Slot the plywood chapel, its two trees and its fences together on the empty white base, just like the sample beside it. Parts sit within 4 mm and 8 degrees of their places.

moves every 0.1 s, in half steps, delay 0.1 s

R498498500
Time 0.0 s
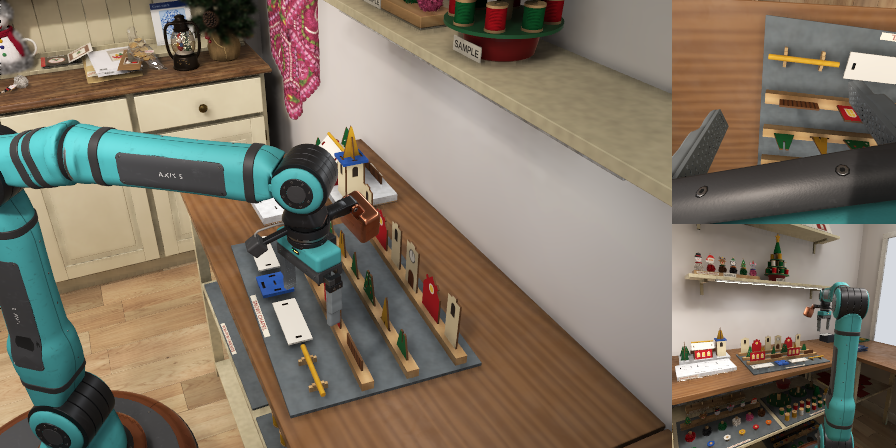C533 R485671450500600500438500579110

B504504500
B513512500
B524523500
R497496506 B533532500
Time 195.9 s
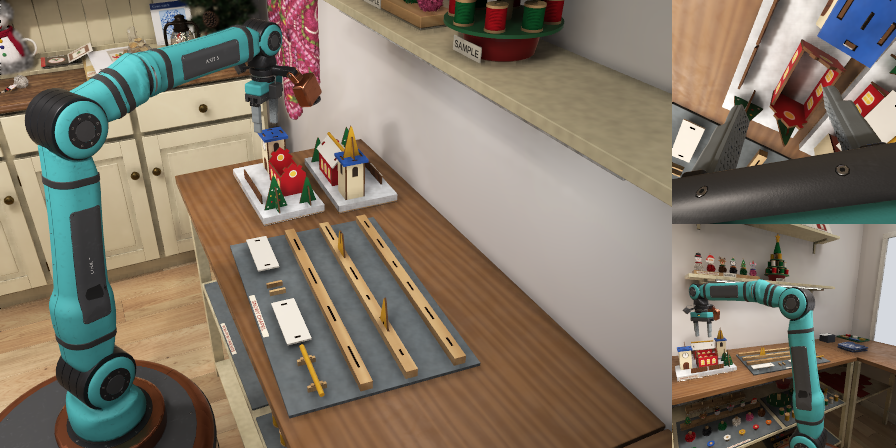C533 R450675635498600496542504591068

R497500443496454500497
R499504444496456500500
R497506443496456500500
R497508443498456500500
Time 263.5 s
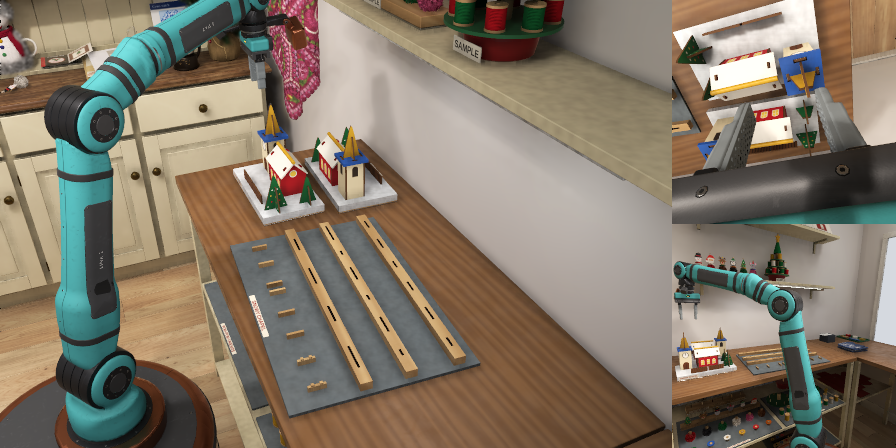C533 R444649650501600501462500593055

R478478462
R488488479
hold
hold
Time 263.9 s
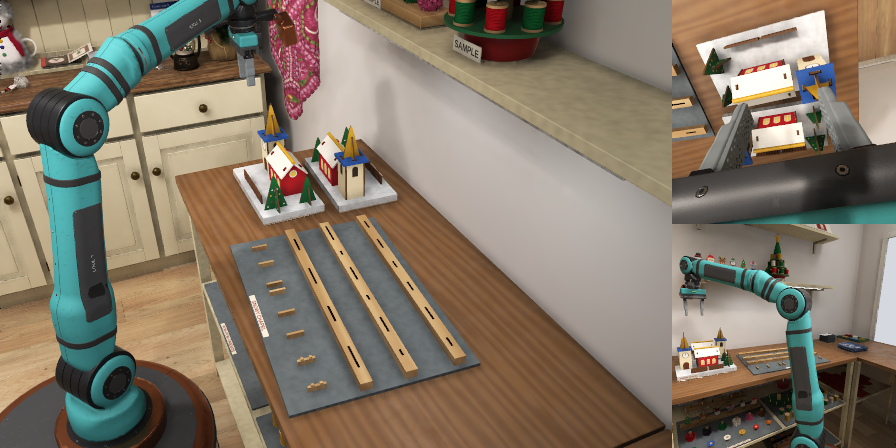C533 R439645643500600501462500593060

hold
hold
hold
hold
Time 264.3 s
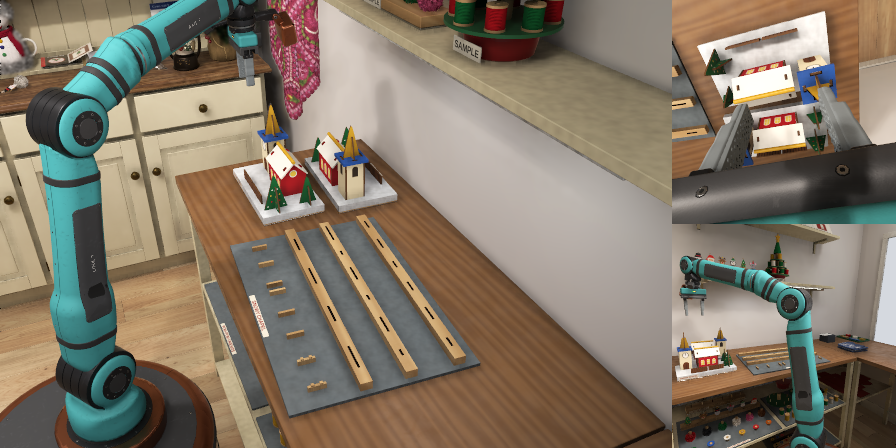C533 R439645643500600500462500593060

hold
hold
hold
hold
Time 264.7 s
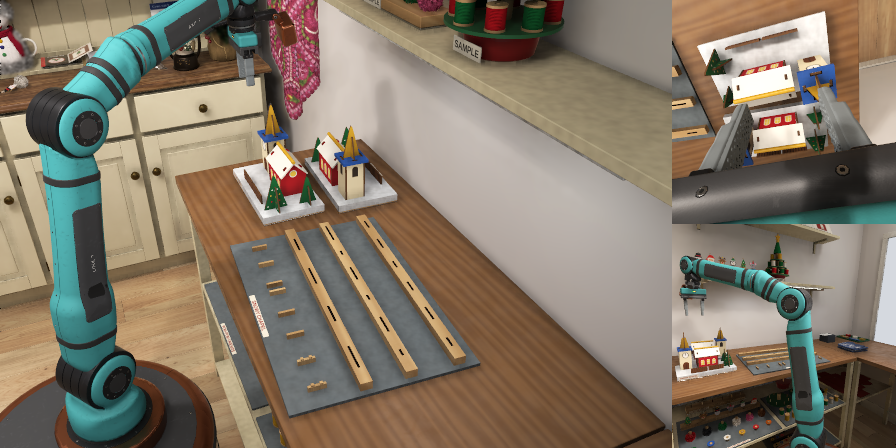C533 R439645643500600500462500593060

done
